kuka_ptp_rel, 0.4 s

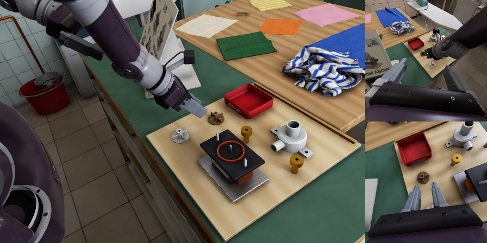R joints -28 22 48 87 -95 27 -43, 504 -64 962, 56 -21 -80, -34 -94 0, 30. L joints 15 -5 23 137 96 49 25, 389 103 1147, 54 -64 -56, -80 -60 -8, 94. Torso joints 781. Base. Camera 166 -499 1393, 42 64 -65, 76 -63 -14

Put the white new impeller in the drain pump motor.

R: PTP_REL {A1 -3.30, A2 -17.26, A3 15.71, A4 5.58, A5 -18.19, A6 -2.01, A7 11.57}
L: PTP_REL {A1 -0.01, A2 0.14, A3 -0.01, A4 -0.13, A5 -0.02, A6 -0.01, A7 0.04}
